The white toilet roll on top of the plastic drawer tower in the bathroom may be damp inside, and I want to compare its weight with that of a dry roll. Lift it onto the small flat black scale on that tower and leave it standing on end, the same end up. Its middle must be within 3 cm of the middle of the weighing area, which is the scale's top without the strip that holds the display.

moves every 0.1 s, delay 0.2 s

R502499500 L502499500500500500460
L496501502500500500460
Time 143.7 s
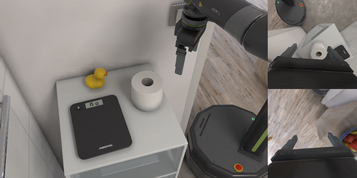C548 R540621581500600500450500413110e604592554 L539624396500600500450500414110e571561330

L488505505500500500460
L480510508
L474514511500500501466
L471519512
L471522512499500500500
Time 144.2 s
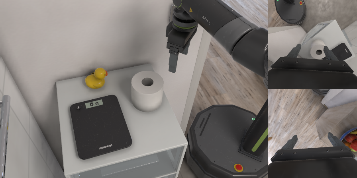C548 R541621581500600500450500413110e604592554 L532628399500600501450501414076e571574335

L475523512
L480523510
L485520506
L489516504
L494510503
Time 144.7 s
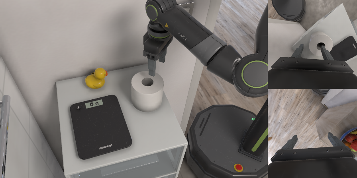C548 R540621581500600500450500413110e604592554 L518640405501600500450501414063e569598353

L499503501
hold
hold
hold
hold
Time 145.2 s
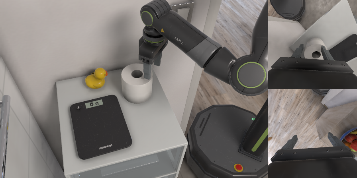C548 R541621581500600500450500413110e604592554 L515644406500600500450500414063e570602358

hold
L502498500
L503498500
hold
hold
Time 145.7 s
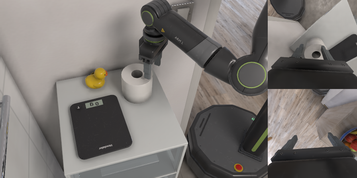C548 R540621581500600500450500413110e604592554 L515644406500600500450500414063e570602358

L500499501
L497499506
L493498511
L489498516
L486499517
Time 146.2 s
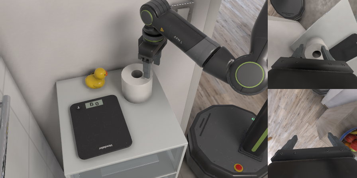C548 R541621581500600500450500413110e604592554 L514644407500600500450500414063e569603359

L487500516
L491500511
L496499506
hold
hold
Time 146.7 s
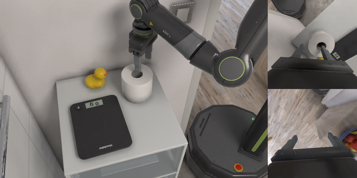C548 R540621581500600500450500413110e604592554 L507644415500600500450500414063e564607370

hold
L501506500
L500514500
L501520500
L502522500
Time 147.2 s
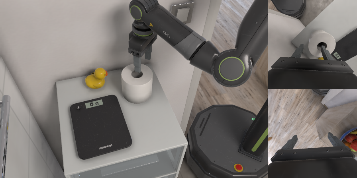C548 R541621581500600500450500413110e604592554 L507646415500600500450500414063e564608371

L502518500
L502512500
L502506500
hold
hold
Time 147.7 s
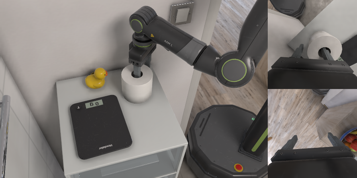C548 R540621581500600500450500413110e604592554 L507656415500600500450500414063e568612374

L501499500500500500465
hold
hold
hold
hold
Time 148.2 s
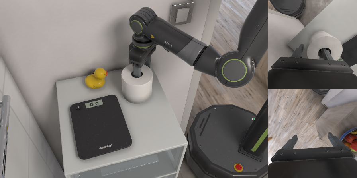C548 R540621581500600500450500413110e604592554 L507656415500600500450500414063e568612375

hold
hold
hold
hold
hold
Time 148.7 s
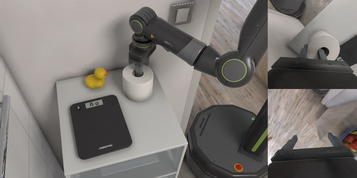C548 R540621581500600500450500413110e604592554 L507656415500600500450500414033e568612375

L502488500
L501478497500500500494
L494473489
L487474479
L479483468
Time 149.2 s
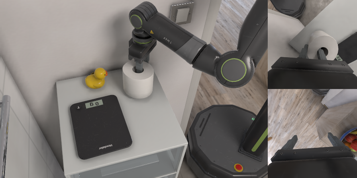C548 R540621581500600500450500413110e604592554 L507650414500600500450500414032e566610373

L473493461
L471498458
L471498458
R502500501 L472498459
L473498460
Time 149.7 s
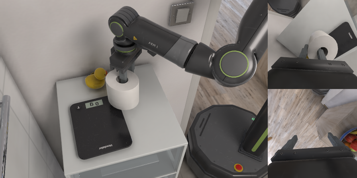C548 R540621580500600500450500413110e604592554 L492645394501600501450501414032e558596360

L476499465
L481502471
L489507482
L496509491499500501500
L499505497
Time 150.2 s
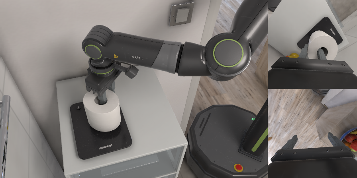C548 R540621581500600500450500413110e604592554 L478646375501600501450501414031e550587358

hold
L502499501
hold
hold
hold
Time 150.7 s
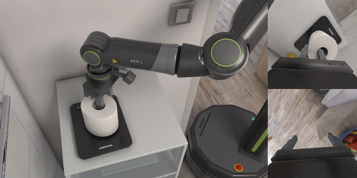C548 R541621581500600500450500413110e604592554 L477649374500600500450500414031e550588359

L501502500
L501505499
L501506500
L501504500
hold
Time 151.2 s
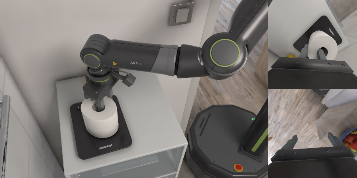C548 R540621581500600500450500413110e604592554 L477651374500600500450500414031e550589360

hold
L502499500500500500532
hold
hold
hold
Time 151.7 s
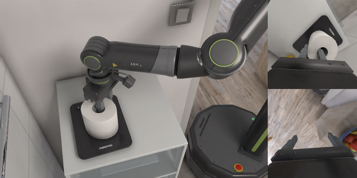C548 R540621581500600500450500413110e604592554 L477652373500600500450500414031e550589361

L502498501
L502498501
L502497500
L502488500
L503477500
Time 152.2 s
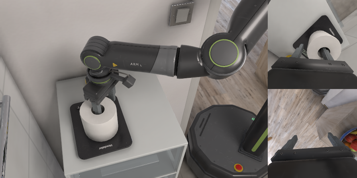C548 R540621581500600500450500413110e604592554 L477652374500600500450500414063e550589361

L503466500
L504459500
L507457502
L512459504
L515467505
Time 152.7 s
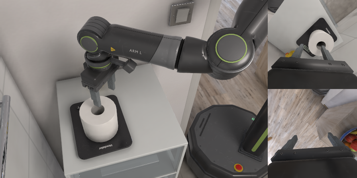C548 R540621581500600500450500413110e604592554 L478636374500600500450500414063e549583355

L515476504
L509487502
L504495501
hold
hold
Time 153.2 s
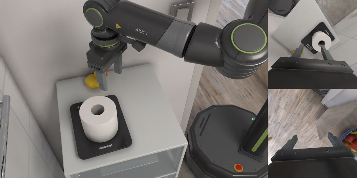C548 R541621581500600500450500413110e604592554 L484623375500600500450500414063e551573346

hold
hold
hold
hold
hold
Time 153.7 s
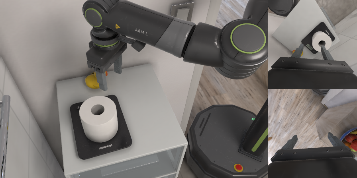C548 R540621581500600500450500413110e604592554 L483623375500600500450500414063e551573346

hold
hold
hold
hold
hold
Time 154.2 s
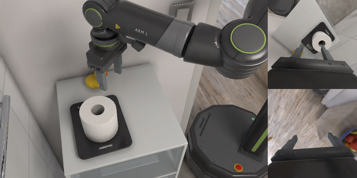C548 R540622581500600500450500413110e604592554 L483623375500600500450500414063e551573346

hold
hold
hold
hold
hold
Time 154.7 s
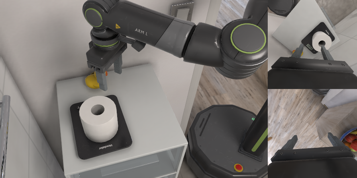C548 R540621581500600500450500413110e604592554 L483623375500600500450500414063e551573346

done
